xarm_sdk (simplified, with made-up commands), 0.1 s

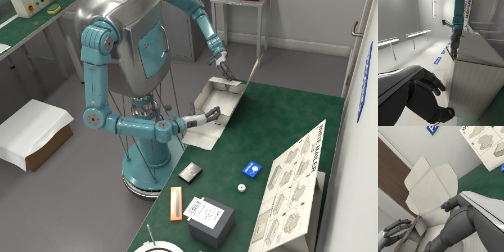R 411 -115 897, -6 99 -10, 100 6 -7, 96, tips 15 -12 123, 21 104 125, 5 107 125. L 449 125 885, 75 -34 -57, -6 82 -57, 40, tips 15 -19 124, 21 -74 125, 4 -74 125. Base. Camera 907 -1127 1880, -36 62 -69, 91 41 -10
right.set_servo_cartesian([411.4, -114.9, 897.3, -145.1, -83.0, 58.5])
right.set_gripper_position(850)
right.move_thumb(14.8, -12.3, 122.7)
right.move_index(21.0, 103.9, 124.8)
right.move_middle(5.4, 106.6, 125.2)
left.set_servo_cartesian([449.0, 124.9, 885.2, -134.8, 36.4, -145.2])
left.set_gripper_position(350)
left.move_thumb(15.3, -19.4, 124.4)
left.move_index(21.4, -73.8, 125.2)
left.move_middle(4.2, -74.0, 125.1)
base.move(0.0, 0.0, 0.0)

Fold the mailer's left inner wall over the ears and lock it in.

right.set_servo_cartesian([401.1, -115.9, 883.3, -197.8, -84.0, 112.0])
right.move_thumb(14.8, -12.6, 123.4)
right.move_index(21.0, 106.0, 124.6)
right.move_middle(3.2, 106.6, 125.2)
left.set_servo_cartesian([449.2, 125.5, 882.9, -135.1, 36.4, -145.4])
left.set_gripper_position(337)
left.move_thumb(15.1, -19.5, 124.4)
left.move_index(21.2, -70.7, 125.5)
left.move_middle(4.2, -74.3, 125.1)
base.move(0.0, -0.1, 0.0)
